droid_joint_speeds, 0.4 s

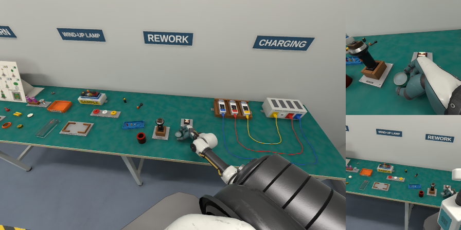R joints -10 25 87 37 -21 47, 454 -357 23, 47 56 -68, 76 -64 0, 22, tips 15 21 124, 15 71 125, 6 45 62, -10 42 56, -22 42 51. Torso joints 457. Base. Head -34 47. Camera 56 -49 758, 56 -37 -74, -55 -83 0

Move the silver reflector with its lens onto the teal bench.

[0.00, 0.00, -0.01, 0.01, 0.00, -0.02, 0.69, -0.001, -0.038, 0.005, -0.003, 0.037, 0.006, 0.000, 0.000, 0.000, 0.001, -0.003, 0.001, 0.000, 0.000, 0.000, 0.000, 0.000, 0.000, 0.000, 0.00, 0.00]
